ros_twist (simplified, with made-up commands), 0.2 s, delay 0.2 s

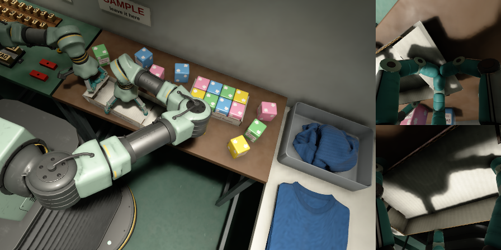R 432 -126 22, 2 12 -99, -91 -41 -7, 142, tips 0 -86 145, 76 45 143, -73 43 144. L 448 19 33, -1 -15 -99, 10 98 -15, 4, tips 0 12 126, 8 -4 125, -8 -3 125. Base. Camera 5 -469 907, 44 8 -90, 36 -93 9

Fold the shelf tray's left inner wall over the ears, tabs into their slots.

right_twist: {linear: {x: 0.000, y: 0.000, z: 0.000}, angular: {x: 0.00, y: 0.00, z: 0.00}}
right_gripper: {position: 0.142}
right_thumb: {thumb_x: 0.000, thumb_y: -0.007, thumb_z: -0.001}
right_index: {index_x: 0.008, index_y: 0.003, index_z: 0.000}
right_middle: {middle_x: -0.005, middle_y: 0.006, middle_z: -0.001}
left_twist: {linear: {x: 0.008, y: 0.009, z: 0.052}, angular: {x: 0.00, y: 0.00, z: 0.00}}
left_gripper: {position: 0.021}
left_thumb: {thumb_x: 0.000, thumb_y: 0.005, thumb_z: 0.000}
left_index: {index_x: 0.006, index_y: -0.005, index_z: 0.002}
left_middle: {middle_x: -0.005, middle_y: 0.000, middle_z: -0.001}
cmd_vel: {linear: {x: 0.000, y: 0.000}, angular: {z: 0.00}}
